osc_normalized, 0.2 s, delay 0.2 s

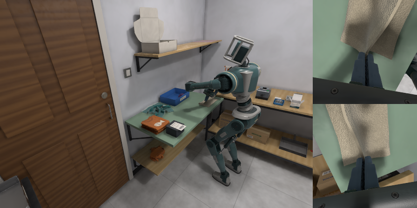R 368 -188 78, 30 5 -95, 94 18 31, 2. L 346 21 74, 30 7 -95, -94 -17 -30, 3. Base. Camera -563 1365 806, 73 -53 -43, -61 -79 -7

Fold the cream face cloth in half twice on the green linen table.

[-0.011, -0.003, -0.005, 0.002, -0.005, -0.005, 0.99, -0.005, -0.002, -0.009, -0.003, -0.004, 0.000, 1.00, 0.000, 0.000, 0.000]
